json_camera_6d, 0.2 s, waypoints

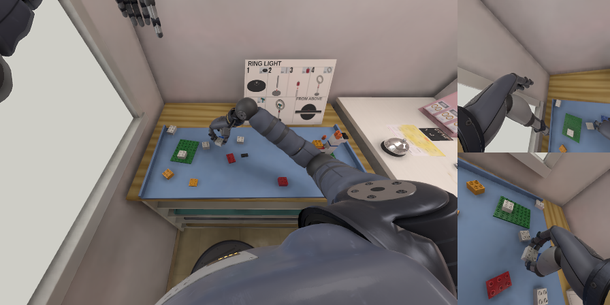R -40 -55 674, 0 60 80, -87 -40 30, 27, tips 15 26 124, 24 68 126, 6 68 125, -10 41 58, -21 41 53. L -198 -325 390, 0 60 80, 56 67 -50, 96, tips 15 12 123, 21 -106 124, 4 -106 125, -13 -107 122, -28 -104 102. Head -24 53. Camera 1429, 0 -60 -80
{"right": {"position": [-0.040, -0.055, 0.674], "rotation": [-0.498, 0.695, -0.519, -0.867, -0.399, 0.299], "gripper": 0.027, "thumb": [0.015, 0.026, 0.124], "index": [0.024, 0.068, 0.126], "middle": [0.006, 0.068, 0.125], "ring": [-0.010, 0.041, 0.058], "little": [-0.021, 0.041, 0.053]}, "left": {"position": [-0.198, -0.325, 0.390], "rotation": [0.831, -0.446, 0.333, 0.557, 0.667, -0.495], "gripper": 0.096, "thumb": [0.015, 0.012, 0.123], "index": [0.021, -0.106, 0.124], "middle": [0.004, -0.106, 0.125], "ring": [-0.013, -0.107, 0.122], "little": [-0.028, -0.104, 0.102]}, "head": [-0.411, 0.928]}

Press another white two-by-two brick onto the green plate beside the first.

{"right": {"position": [-0.094, -0.060, 0.676], "rotation": [-0.397, 0.740, -0.543, -0.918, -0.320, 0.235], "gripper": 0.012, "thumb": [0.016, 0.043, 0.120], "index": [0.023, 0.058, 0.123], "middle": [0.006, 0.059, 0.122], "ring": [-0.011, 0.042, 0.056], "little": [-0.021, 0.042, 0.051]}, "left": {"position": [-0.198, -0.325, 0.390], "rotation": [0.831, -0.446, 0.333, 0.557, 0.667, -0.496], "gripper": 0.096, "thumb": [0.015, 0.012, 0.123], "index": [0.021, -0.106, 0.124], "middle": [0.004, -0.106, 0.125], "ring": [-0.013, -0.107, 0.122], "little": [-0.028, -0.104, 0.102]}, "head": [-0.411, 0.928]}
